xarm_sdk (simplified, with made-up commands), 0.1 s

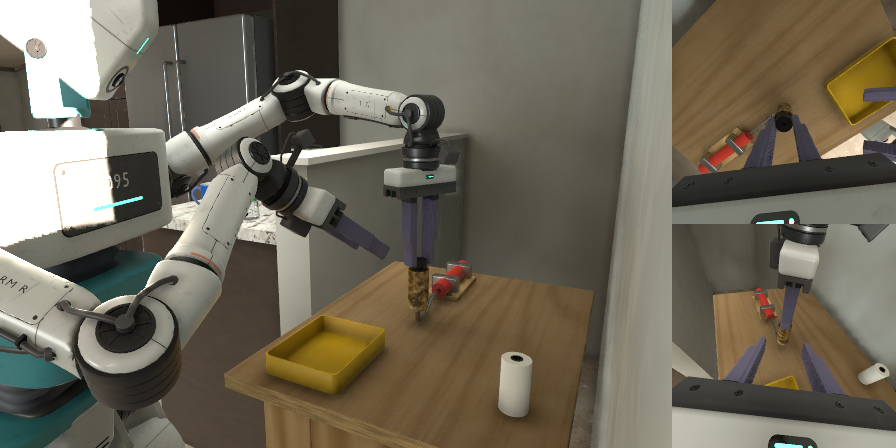R 472 192 175, 53 61 -58, 76 -66 0, 64. L 550 279 132, 0 0 -100, -69 -73 0, 29. Base. Camera 641 -568 391, -27 94 -22, 96 28 -2
right.set_servo_cartesian([472.2, 192.1, 175.0, 179.7, -54.5, 49.3])
right.set_gripper_position(425)
left.set_servo_cartesian([550.2, 279.3, 132.0, -179.8, 0.0, -43.4])
left.set_gripper_position(191)
base.move(0.0, 0.0, 0.0)

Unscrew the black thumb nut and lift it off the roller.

right.set_servo_cartesian([472.8, 192.2, 175.0, 179.7, -54.5, 49.3])
left.set_servo_cartesian([551.6, 278.7, 131.9, -179.8, 0.0, -42.2])
left.set_gripper_position(290)
base.move(-0.1, 0.0, 0.0)
